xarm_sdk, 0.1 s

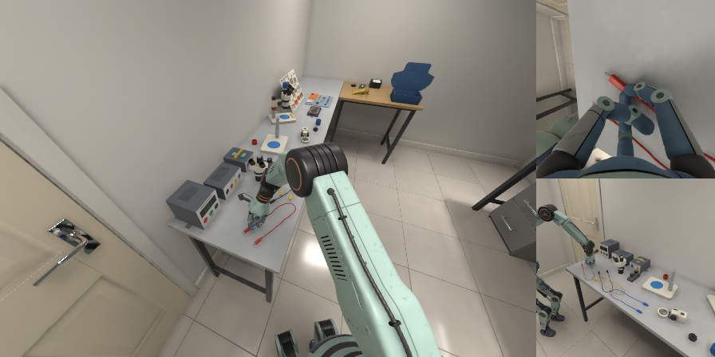R 487 175 778, -23 43 -87, 42 -77 -49, 11, tips 0 27 97, 6 3 145, -6 3 145. Base. Camera 54 192 1498, 70 -16 -70, -22 -98 0
arm.set_servo_cartesian([487.0, 174.9, 778.0, -150.8, 0.0, 28.6])
arm.set_gripper_position(68)
arm.move_thumb(0.0, 27.3, 97.4)
arm.move_index(6.3, 2.8, 144.9)
arm.move_middle(-6.4, 2.6, 145.1)
base.move(0.0, 0.0, 0.0)

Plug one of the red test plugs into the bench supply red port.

arm.set_servo_cartesian([485.9, 176.7, 795.5, -150.8, 0.0, 27.3])
arm.set_gripper_position(0)
arm.move_thumb(0.0, 27.3, 98.4)
arm.move_index(-2.6, 0.9, 140.1)
arm.move_middle(2.1, 2.6, 140.6)
